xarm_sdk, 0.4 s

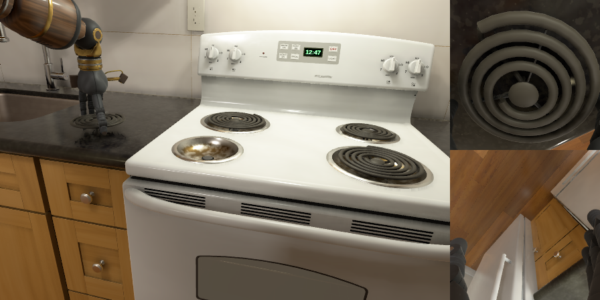R 699 -237 200, 0 0 -100, 0 100 0, 126, tips 0 -75 145, 23 74 147, 0 74 147, -23 74 147. L 331 799 31, 0 4 -100, 0 -100 -4, 126, tips 0 84 139, 23 -83 141, 0 -86 139, -23 -83 141. Camera 195 -93 294, 50 78 -38, 85 -53 3
right.set_servo_cartesian([698.5, -236.8, 200.4, -180.0, 0.0, -180.0])
right.set_gripper_position(850)
right.move_thumb(0.0, -75.3, 145.1)
right.move_index(23.0, 73.6, 146.7)
right.move_middle(0.0, 73.6, 146.7)
right.move_ring(-23.0, 73.6, 146.7)
left.set_servo_cartesian([330.7, 799.3, 30.6, -177.7, 0.1, -0.2])
left.set_gripper_position(850)
left.move_thumb(0.0, 84.2, 139.0)
left.move_index(23.0, -83.5, 140.6)
left.move_middle(0.0, -85.8, 139.3)
left.move_ring(-23.0, -82.9, 140.9)

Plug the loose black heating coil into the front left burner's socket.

right.set_servo_cartesian([698.7, -236.6, 200.4, -179.9, 0.0, -180.0])
left.set_servo_cartesian([335.7, 793.8, 41.5, -177.7, 0.1, -0.2])
left.move_thumb(0.0, 69.2, 145.6)
left.move_index(23.0, -74.8, 144.5)
left.move_middle(0.0, -73.3, 145.3)
left.move_ring(-23.0, -74.6, 144.6)
